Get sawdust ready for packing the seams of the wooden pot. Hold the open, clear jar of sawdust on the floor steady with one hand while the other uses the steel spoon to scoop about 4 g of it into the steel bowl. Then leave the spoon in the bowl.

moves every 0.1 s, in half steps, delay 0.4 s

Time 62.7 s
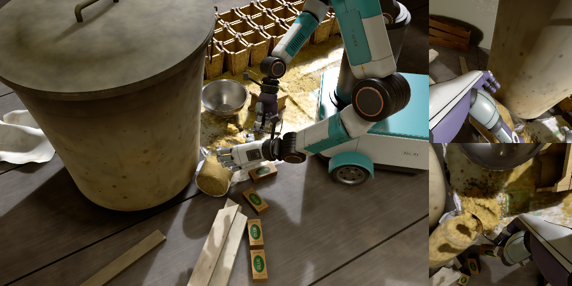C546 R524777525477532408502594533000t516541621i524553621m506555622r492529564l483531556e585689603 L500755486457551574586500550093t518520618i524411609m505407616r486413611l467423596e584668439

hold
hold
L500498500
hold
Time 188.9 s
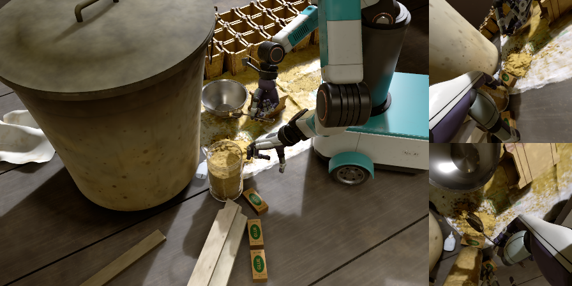C546 R521769530455544423539588527000t516541621i524554621m507554622r492529564l483531556e594689599 L529775484489598481582498443093t515510622i524397619m507395622r491469578l482468570e560663428

R498546502504496500500 L503498454509516491500
R498532494502490500500 L502498472508510493500
R497516486500478500500e456500499 L503498488
R495504482500470500500e454498507
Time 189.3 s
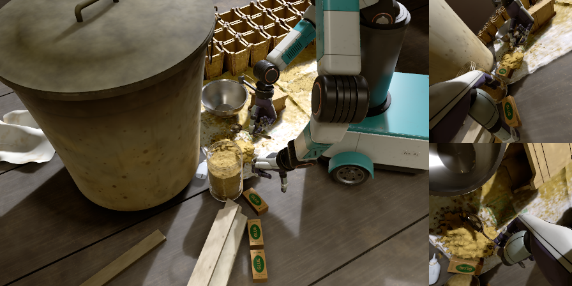C546 R520788531458557429543581540000t516541621i524554621m507554622r492529564l483531556e584691589 L530774467495600494568499426093t515510622i524397619m507395622r491469578l482468570e554652420

R493498484502466500500
R495498482500464500500
R495496480496466500500
R497494482492474503500
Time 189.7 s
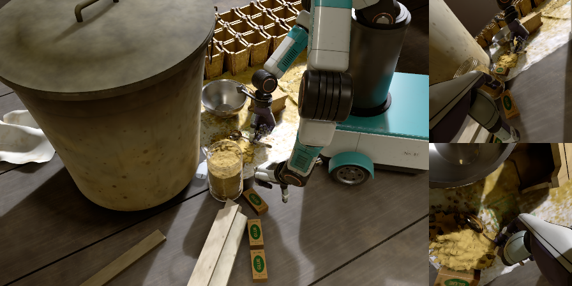C546 R520795530465558427539580545000t516541621i524553621m507555622r492529564l483531556e576691586 L531774460500600500561500421093t515510622i524397619m507395622r491469578l482468570e547649419

R499490490483488509500
R502484496473502516500
R502480498469508516500
R504476498471506518500
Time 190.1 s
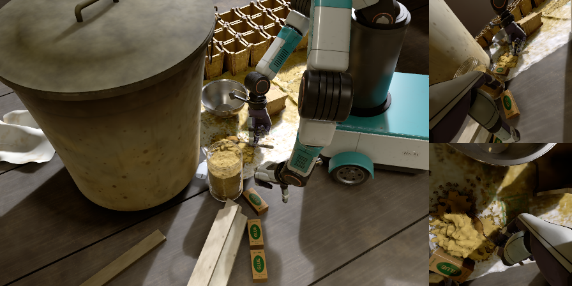C546 R519795526484557420526581553000t516541621i524553621m507555622r492529564l483531556e567690585 L531774460500600500561500421093t515510622i524397619m507395622r491469578l482468570e547649418

R508456503473504522500 L500498500
R517436507475502522500
R517426509477500522500
R515430509481500519500t502512495m499495497
